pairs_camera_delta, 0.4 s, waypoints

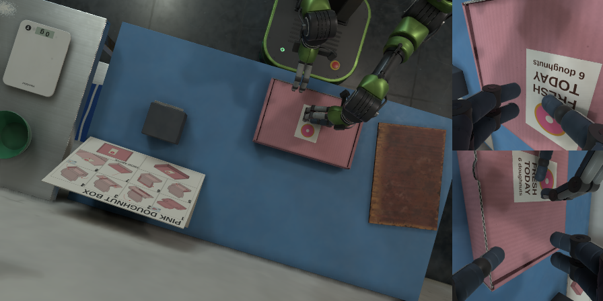R 228 -217 1255, -14 72 68, -14 66 -74, 46, tips 0 -32 146, 12 31 147, -12 31 146. L 275 -106 1291, -65 -3 76, 71 35 62, 22, tips 0 23 148, 12 -16 146, -12 -15 146. Base. Camera 1377, 0 -3 -100

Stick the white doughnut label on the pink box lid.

R: position x=-36 y=-22 z=-15 rotation rx=-2.9 ry=-0.8 rz=-2.2 grip=+14 thumb thumb_x=+0 thumb_y=-8 thumb_z=+0 index index_x=+0 index_y=+7 index_z=+0 middle middle_x=+0 middle_y=+9 middle_z=+0 | L: position x=+10 y=-28 z=+14 rotation rx=+0.2 ry=-0.1 rz=+0.1 grip=-6 thumb thumb_x=+0 thumb_y=-6 thumb_z=-2 index index_x=+0 index_y=+0 index_z=+0 middle middle_x=+0 middle_y=+0 middle_z=+0 | base forward=+0 left=+0 turn_left=+0.0
